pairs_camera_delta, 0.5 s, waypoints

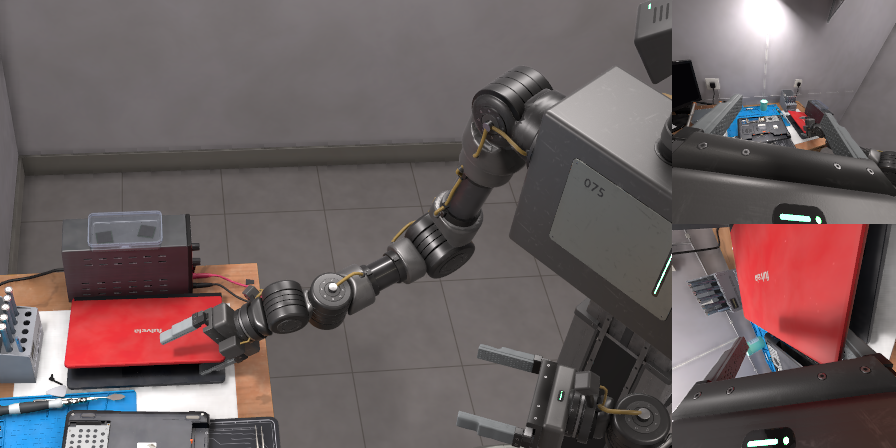R -266 230 1971, -86 42 31, 50 55 67, 107. L 184 212 1444, -95 -23 21, 31 -63 71, 110. Camera 2430, 8 -68 -72

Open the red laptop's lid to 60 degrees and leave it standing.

R: position x=+7 y=+18 z=+18 rotation rx=+2.6 ry=+16.1 rz=-15.3 grip=+3 | L: position x=-2 y=+0 z=+0 rotation rx=+0.0 ry=+0.1 rz=-0.1
